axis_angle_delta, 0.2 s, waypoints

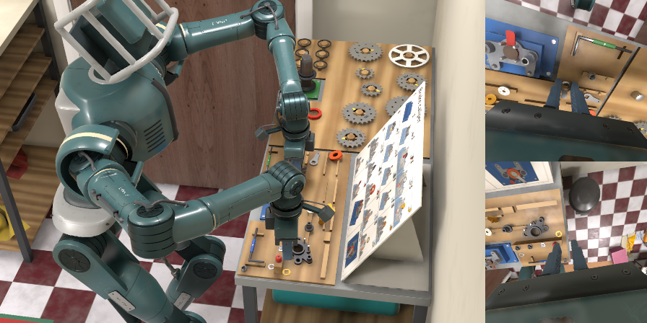R 460 -251 110, 0 0 -100, 10 -100 0, 20. L 440 84 41, 2 6 -100, -1 100 6, 19. Base. Camera 630 -1411 1428, -16 73 -67, 98 17 -5

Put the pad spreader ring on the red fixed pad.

right position: 0.0 0.0 0.0; rotation: -0.36 -0.72 -0.60 0.3
left position: 1.0 -0.9 1.6; rotation: -0.24 -0.08 0.97 34.0; gripper: 1.0
base: -0.1 0.0 0.0
